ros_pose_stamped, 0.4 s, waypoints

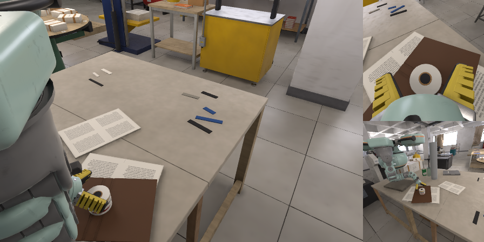R 253 276 94, 74 33 -59, 41 -91 -1, 87. Camera 391 -196 666, 18 78 -59, 98 -20 2
pose: {position: {x: 0.2532, y: 0.2764, z: 0.0937}, orientation: {x: -0.872, y: -0.183, z: -0.443, w: 0.098}}
gripper: {position: 0.0872}

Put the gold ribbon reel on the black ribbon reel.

pose: {position: {x: 0.2533, y: 0.2762, z: 0.1376}, orientation: {x: -0.872, y: -0.184, z: -0.443, w: 0.098}}
